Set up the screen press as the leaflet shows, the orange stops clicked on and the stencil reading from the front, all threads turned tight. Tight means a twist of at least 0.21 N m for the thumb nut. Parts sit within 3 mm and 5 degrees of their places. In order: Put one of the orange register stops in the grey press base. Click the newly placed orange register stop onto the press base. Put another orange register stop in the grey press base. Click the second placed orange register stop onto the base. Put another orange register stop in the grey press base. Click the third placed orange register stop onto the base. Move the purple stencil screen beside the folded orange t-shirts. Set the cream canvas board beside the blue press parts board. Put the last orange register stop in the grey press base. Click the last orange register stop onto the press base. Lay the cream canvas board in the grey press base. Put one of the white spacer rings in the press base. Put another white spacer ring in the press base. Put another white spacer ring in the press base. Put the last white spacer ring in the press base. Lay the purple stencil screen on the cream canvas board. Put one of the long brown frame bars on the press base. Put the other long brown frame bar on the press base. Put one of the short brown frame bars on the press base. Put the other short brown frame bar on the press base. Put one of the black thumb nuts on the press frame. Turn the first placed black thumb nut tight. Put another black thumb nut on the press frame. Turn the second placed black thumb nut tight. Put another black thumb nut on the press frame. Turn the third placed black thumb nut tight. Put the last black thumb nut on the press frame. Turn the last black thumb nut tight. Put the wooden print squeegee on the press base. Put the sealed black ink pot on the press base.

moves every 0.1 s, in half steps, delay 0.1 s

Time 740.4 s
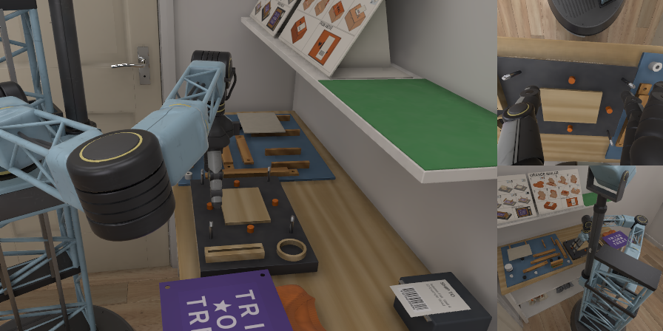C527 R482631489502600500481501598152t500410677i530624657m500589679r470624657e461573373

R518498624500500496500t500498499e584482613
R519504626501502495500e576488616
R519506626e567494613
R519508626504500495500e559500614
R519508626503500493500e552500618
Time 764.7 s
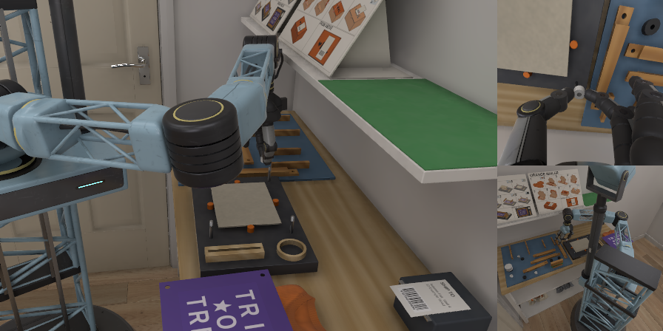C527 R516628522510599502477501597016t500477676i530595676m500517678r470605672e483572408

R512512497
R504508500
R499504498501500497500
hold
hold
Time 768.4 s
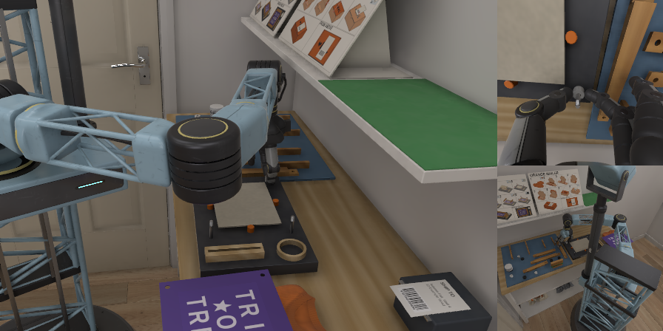C527 R518643521511599502480501598021t500474676i530595676m500519678r470605672e484580407

Rt500497500i500522486r500515489
Rt500499500i500516489r500511491
Rt500501500i500512490r500506495
Ri500508493r500505496
hold
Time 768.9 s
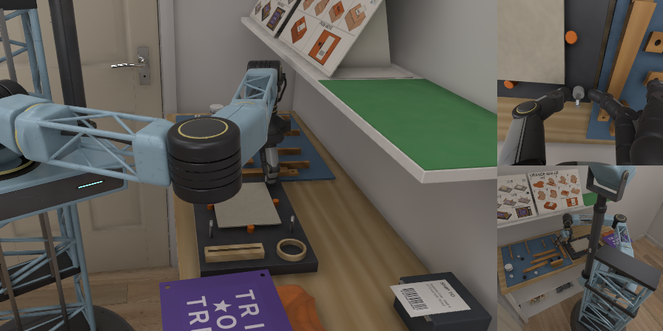C527 R518643521511599502480501598031t500470676i530619662m500525678r470619662e484580407

Rr500505496
R500498500t500499500i500502499m500502500
R500486500
R500470500e499488498
R500448500501500497500r500502498e498476501
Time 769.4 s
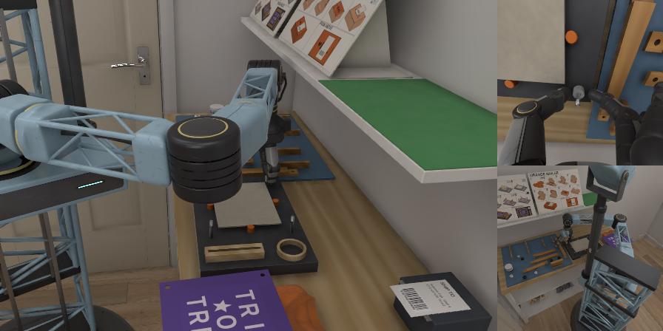C527 R519642521511599502480501598032t500471676i530625656m500526678r470623658e484579407

R496430505e499462505
R475426529500492500500e506460522
R453436558500484500500t500501500e515466540
R436468580502480499500r500503497e521480559
R427498588502476499500e524498565
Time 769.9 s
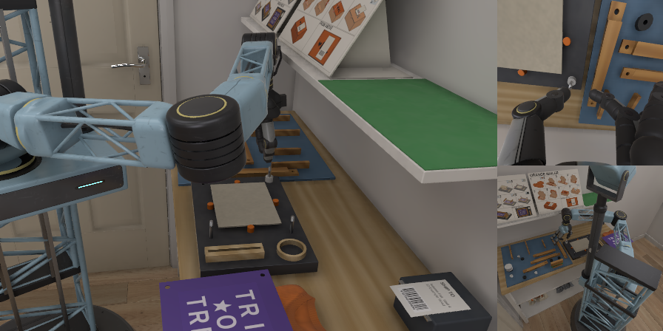C527 R513626527512599503474500597033t500470676i530625657m500527678r470623659e485571412

R424514592502474499500e526508571
R424516592502474499500e524506576
R422516593503476498500e522506576
R424516592503476498500e520510581
R424516592503474498500e518510585
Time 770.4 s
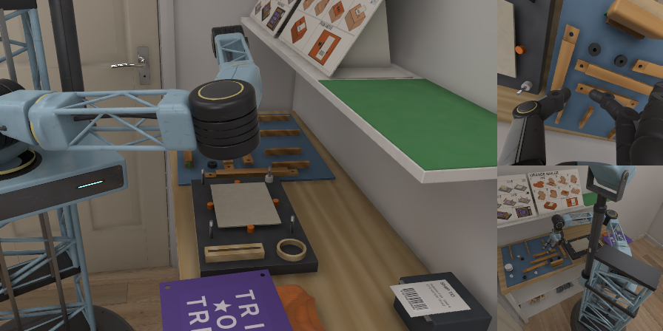C527 R493628552513599507453500588032t500471676i530625657m500527678r470622659e491571432

R424516592503474498500e514508587
R423516590503476498500e511506589
R425516589503476498500e507508594
R426516591503474498500e503510596
R426516591502474496500e499510600
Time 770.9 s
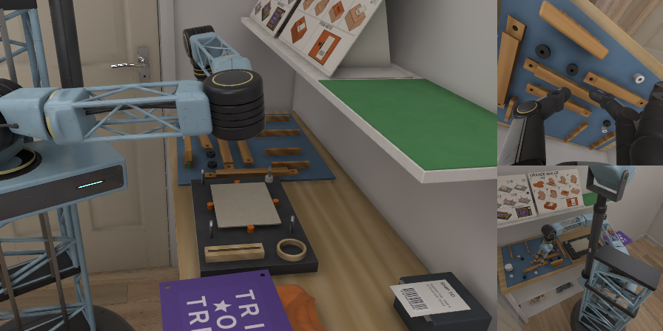C527 R472632576513599512434500575032t500471676i530625657m500527678r470622659e495572457

R427514588504476495500e494506596
R431514580504478495500e492508588
R445514568503482498500e489508576
R456514554502486499500e491508559
R469514535502490499500
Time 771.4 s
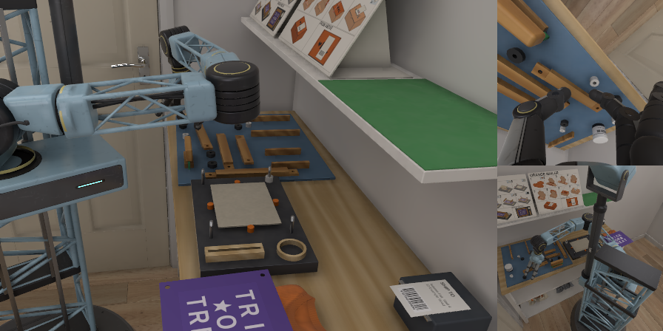C527 R454637599513598516420501560032t500471676i530625657m500527678r470622659e493574482

R483510519
R492510507502498499500
R498508501
hold
hold
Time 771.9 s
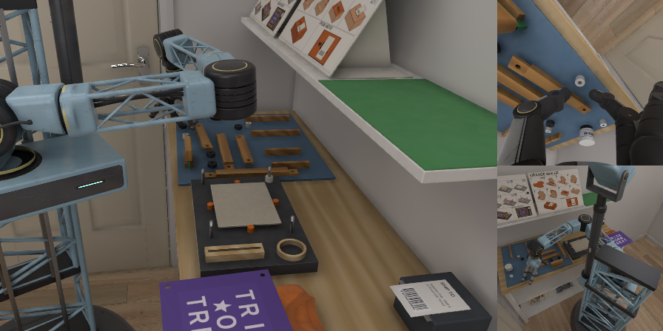C527 R449640604513598517417501556032t500471676i530625657m500527678r470622659e491575488

hold
R500508500
R500518500
R500530500e501524502
R499536498
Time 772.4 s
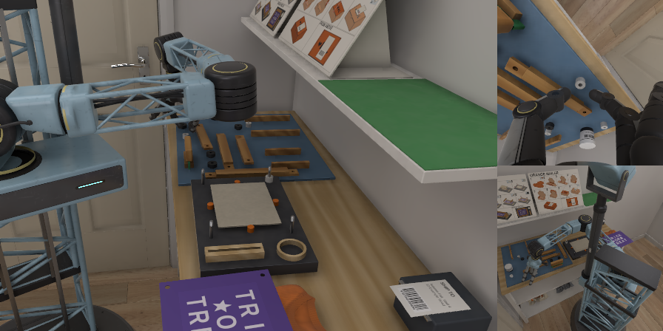C527 R450642604513598517417501556032t500471676i530625657m500527678r470622659e492576488

R499530498
R500518500
R500510500
R502506499
hold
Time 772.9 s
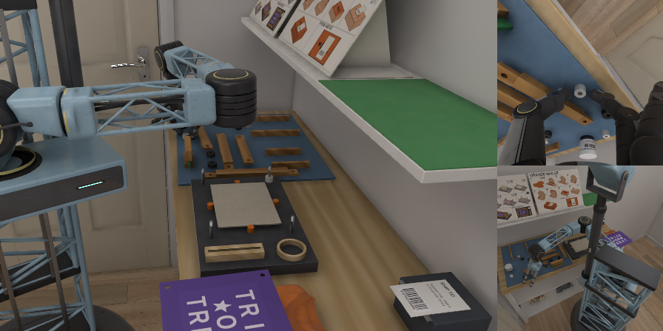C527 R450648604513598517417501556032t500471676i530625657m500527678r470622659e492580488

Rt500502500m500498500r500502498
Rt500506500m500495500
Rm500495500
R498502501t500506500m500495500r500503497
Rt500506500m500495500
Rt500506500m500495500
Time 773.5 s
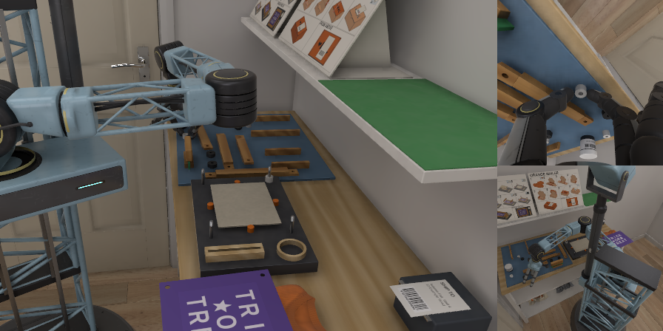C527 R450648604513598517417501556022t500476676i530625657m500521678r470621660e492580488

R499502498501498502500t500506500m500495500
Rt500502499m500497499
Rt500505498i500498502m500493497r500502498
Rt500507497i500493506m500488495r500497502
Ri500491508m500489496r500493505
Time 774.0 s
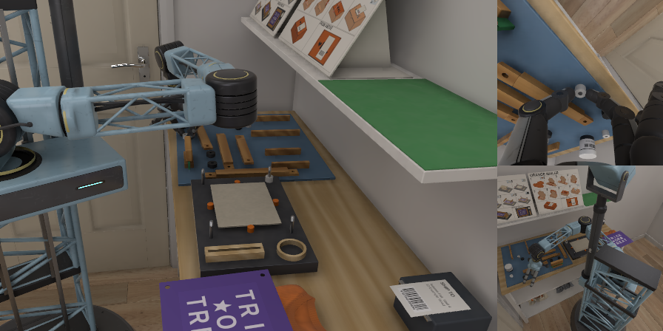C527 R450648604513598518417501555017t500479676i530624658m500519678r470620661e492580487

R498502501t500508497i500491507m500489496r500493506
Ri500492506r500496503
Ri500493505r500498501
Ri500497502
R498500501r500497502
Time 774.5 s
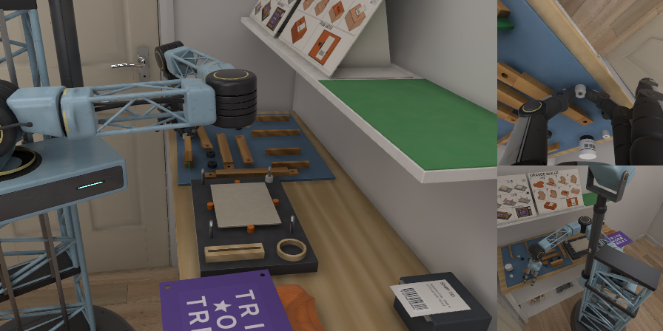C527 R450648604513598518417501555015t500480676i530608670m500519678r470609669e492580487

R498488501i500501499r500495503e500498500
R500470500500502500500t500506498m500491497r500495503e501490497
R504446491500504500500t500504499i500504497m500494498r500498501e501476490
R512430477498506501500t500503499i500508495m500495498r500501499e504464475
R531434442499516503500i500510493r500503498e507466442
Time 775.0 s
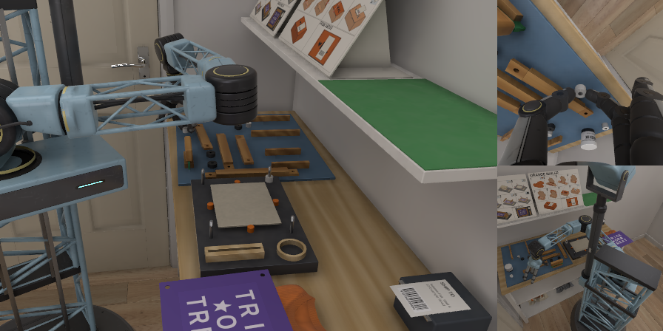C527 R450640602513598517418501557016t500479676i530604673m500519678r470605672e492577487

R549452410498528504500t500504499i500510493m500494498r500503498e511474409
R558474391498534504500m500492498r500501499e510484392
R560490385496536505500t500505498i500504497r500499500e506490385
R562496384496536505500t500506498i500502499m500491497r500497502e500494383
R563498383497536502500t500507498i500499500m500490497r500494503e495496382
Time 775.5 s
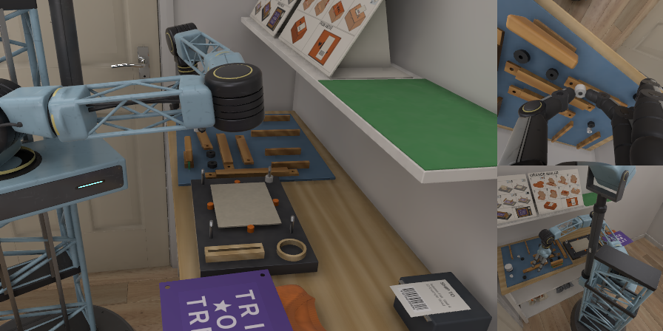C527 R464631577514598512436499577016t500479676i530610669m500519678r470606671e494571463

R561498383497536502500i500499500m500489496r500493504e489498383
R561498383497536502500i500498501e483498385
R562496384497536502500i500493504r500494503e477498388
R563496386497536502500i500492505e472496391
R563496386496536500500e468496396
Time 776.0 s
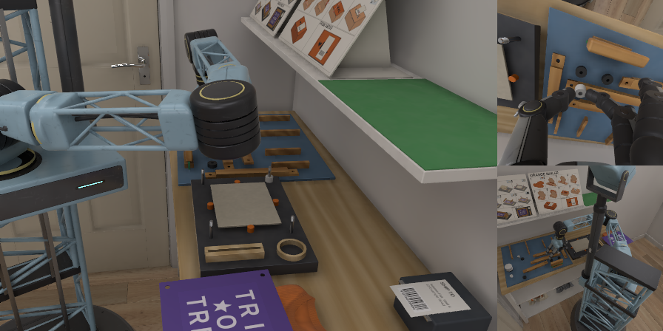C527 R481631546515599506464499593016t500480676i530606671m500519678r470598675e491571431

R562498384496536500500i500495503r500498501e463496399
R560498385497536499500e458494402
R560496385497536499500e455492408
R561496387497536499500t500506498m500490497r500499500e452492412
R561496387496536498500t500505498i500501499m500491497r500501499e452494419
